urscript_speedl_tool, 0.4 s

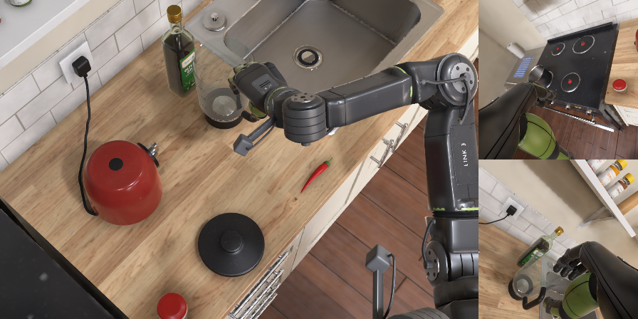R 29 959 617, -7 95 30, -55 -29 78, 41, tips 15 19 124, 21 75 126, 4 75 125, -12 76 122, -27 78 109. L 92 841 124, 0 100 0, 100 0 7, 96, tips 15 12 123, 21 -106 124, 4 -106 125, -13 -107 122, -28 -104 102. Camera 1287, 1 89 46, 100 -1 0

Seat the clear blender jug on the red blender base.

speedl(in_tool([-0.003, 0.128, 0.120, -0.13, -0.17, 0.68]), a=5) # right
rq_move(146) # right
set_thumb([0.000, 0.000, 0.000]) # right
set_index([0.000, 0.000, 0.000]) # right
set_middle([0.000, 0.000, 0.000]) # right
set_ring([0.000, 0.000, 0.000]) # right
set_little([0.000, 0.000, 0.000]) # right
speedl(in_tool([0.000, 0.000, 0.000, 0.00, 0.00, 0.00]), a=5) # left
rq_move(0) # left
set_thumb([0.000, 0.000, 0.000]) # left
set_index([0.000, 0.000, 0.000]) # left
set_middle([0.000, 0.000, 0.000]) # left
set_ring([0.000, 0.000, 0.000]) # left
set_little([0.000, 0.000, 0.000]) # left
